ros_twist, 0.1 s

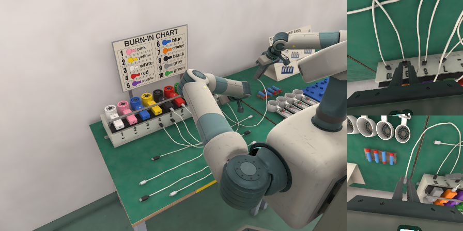R 663 -431 970, 39 0 -92, -1 100 0, 12. L 696 -183 855, 68 0 -73, -1 100 0, 16. Base. Camera -161 535 1657, 70 -35 -62, -48 -87 -5

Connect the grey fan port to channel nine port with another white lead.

right_twist: {linear: {x: 0.006, y: -0.002, z: -0.005}, angular: {x: 0.00, y: 0.00, z: 0.00}}
right_gripper: {position: 0.000}
left_twist: {linear: {x: 0.000, y: 0.000, z: 0.000}, angular: {x: 0.00, y: 0.00, z: 0.00}}
left_gripper: {position: 0.000}
cmd_vel: {linear: {x: 0.000, y: 0.000}, angular: {z: 0.00}}
